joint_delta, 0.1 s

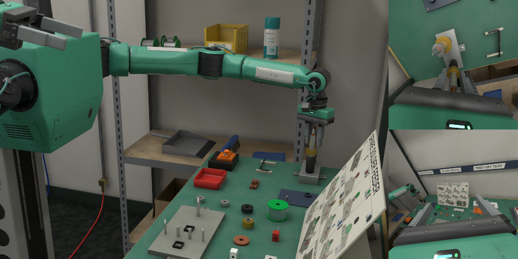R joints 32 69 40 138 -88 90 30, 384 -382 530, 91 31 -28, 31 -95 -3, 110. L joints 86 28 -90 41 -93 85 -106, 804 359 112, 2 2 -100, -88 48 -1, 31. Torso joints 613. Base. Camera 819 -1051 622, -28 90 -33, 96 29 0

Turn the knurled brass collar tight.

L501497497497499502215494 B500500500
